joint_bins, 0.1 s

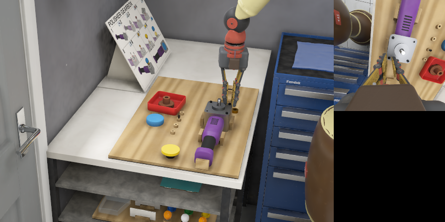R joints 16 3 34 107 0 36 -116, 471 -124 96, 0 0 -100, 99 17 0, 15. Torso joints 258. Base. Camera 385 1549 943, 15 -87 -48, -98 -19 2

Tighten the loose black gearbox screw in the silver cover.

127 129 128 127 128 129 86 28 128 128 128 128
